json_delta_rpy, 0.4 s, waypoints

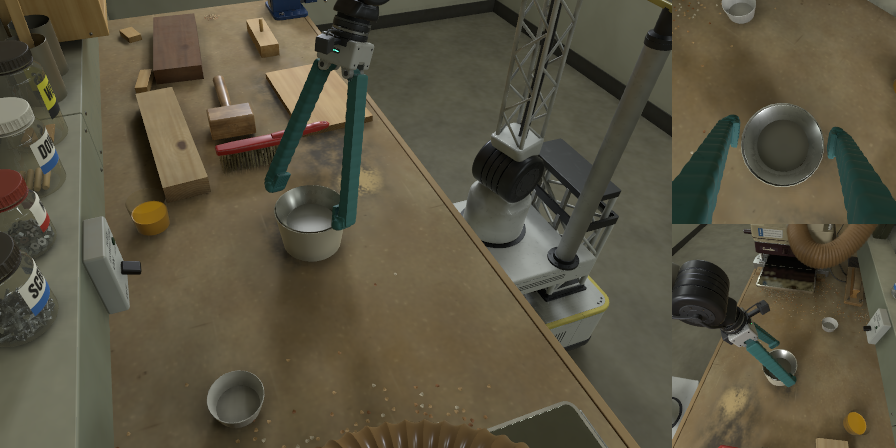R 716 226 114, 33 20 -92, 52 -85 0, 146. Camera 911 955 775, -24 -68 -69, -94 33 0

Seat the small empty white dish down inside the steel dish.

{"arm": {"position": {"x": 12.9, "y": 19.4, "z": 25.1}, "rotation": {"roll": 0.0, "pitch": 0.0, "yaw": 1.0}, "grip": 0.64}}
